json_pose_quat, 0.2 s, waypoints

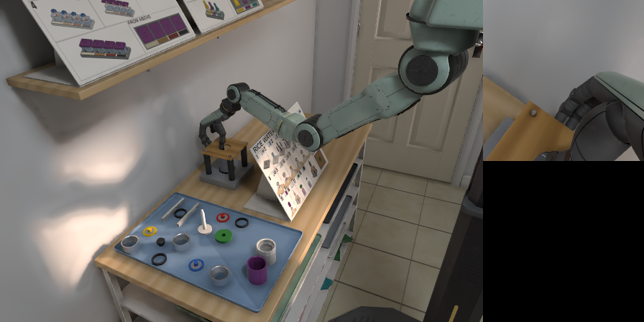R 832 -59 143, 0 -1 -100, 99 14 0, 41, tips 19 24 149, 30 84 150, 8 84 149, -13 52 68. Base. Camera -70 902 877, 53 -66 -53, -80 -59 -6
{"arm": {"position": [0.832, -0.059, 0.143], "rotation": [0.001, 0.656, 0.755, -0.003], "gripper": 0.041, "thumb": [0.019, 0.024, 0.149], "index": [0.030, 0.084, 0.150], "middle": [0.008, 0.084, 0.149], "ring": [-0.013, 0.052, 0.068]}, "base": [0.000, 0.000, 0.000]}

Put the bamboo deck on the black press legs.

{"arm": {"position": [0.833, -0.058, 0.145], "gripper": 0.042, "thumb": [0.019, 0.024, 0.148], "index": [0.030, 0.085, 0.150], "middle": [0.008, 0.085, 0.149]}}
